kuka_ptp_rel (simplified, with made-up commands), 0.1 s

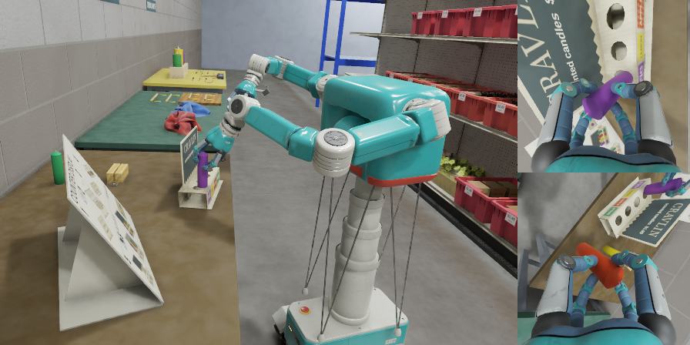R joints 58 92 -39 131 91 -61 70, 434 -279 220, 49 34 -81, 87 -26 42, 29, tips 0 -21 122, 23 0 122, 0 22 123, -20 0 122. L joints 76 25 -52 79 -125 73 -107, 617 16 139, 49 -31 -82, -87 -26 -42, 30, tips 0 23 122, 21 0 122, 0 -21 121, -22 0 122. Torso joints 384. Base. Camera 829 1112 523, -32 -88 -35, -95 32 5

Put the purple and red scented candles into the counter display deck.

R: GRIP(14.7)
L: PTP_REL {A1 0.31, A2 -0.46, A3 -0.18, A4 -1.23, A5 0.14, A6 -0.22, A7 -0.57}
L: GRIP(15.9)
